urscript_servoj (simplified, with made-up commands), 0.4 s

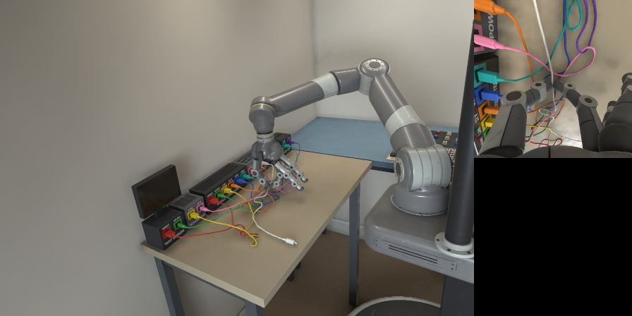R joints 54 61 88 110 -91 95 -171, 554 42 45, 0 0 -100, -96 -27 0, 0, tips 0 -13 177, 30 123 157, 0 9 179, -30 122 159. Torso joints 606. Base. Camera -143 940 653, 63 -67 -40, -76 -64 -13
servoj([0.9362, 1.0645, 1.5429, 1.9200, -1.5957, 1.6529, -2.9841])
rq_move(255)
set_thumb([0.000, -0.013, 0.177])
set_index([0.030, 0.123, 0.157])
set_middle([0.000, 0.009, 0.179])
set_ring([-0.030, 0.122, 0.159])
set_torso([0.606])
set_base([0.000, 0.000, 0.0000])

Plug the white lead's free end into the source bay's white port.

servoj([0.9604, 1.0457, 1.5597, 1.9186, -1.5779, 1.6653, -2.9935])
set_thumb([0.000, 0.005, 0.169])
set_index([0.030, 0.111, 0.167])
set_middle([0.000, -0.016, 0.166])
set_ring([-0.030, 0.109, 0.169])
set_base([0.000, 0.000, -0.0001])
